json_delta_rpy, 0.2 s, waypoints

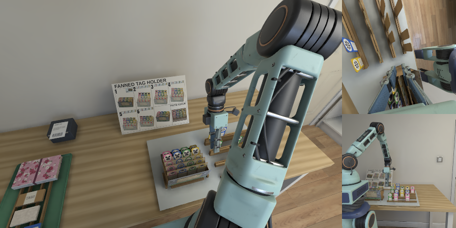R 351 -185 157, -35 0 -94, -94 0 35, 20. Base. Head -15 45. Camera -1 114 783, 68 -18 -71, -26 -97 0

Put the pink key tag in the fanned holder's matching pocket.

{"arm": {"position": {"x": -35.4, "y": -39.2, "z": -6.0}, "rotation": {"roll": 0.0, "pitch": -7.8, "yaw": 0.0}}, "head": {"pan": 0.1, "tilt": 0.0}}
